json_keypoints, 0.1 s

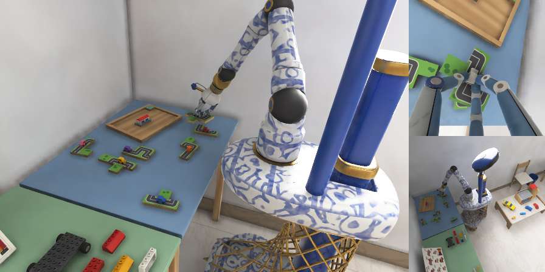R 435 -334 842, 45 -13 -88, -28 -96 0, 7, tips 0 -25 146, 5 1 147, -5 1 147. Base. Camera 83 827 1436, 23 -83 -51, -95 -31 7
{"arm": {"points": [381.2, -318.8, 948.3, 439.2, -321.2, 842.4, 431.5, -347.6, 842.4], "thumb": [0.0, -24.7, 145.7], "index": [5.1, 1.2, 147.1], "middle": [-5.2, 1.0, 147.1]}, "base": [0.0, 0.0, 0.000]}

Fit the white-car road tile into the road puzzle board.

{"arm": {"points": [399.9, -320.1, 948.2, 459.4, -317.6, 842.4, 448.9, -353.7, 842.3], "thumb": [0.0, -10.4, 139.7], "index": [-17.3, -9.8, 130.7], "middle": [17.6, -10.0, 130.7]}, "base": [0.0, 0.0, -0.001]}
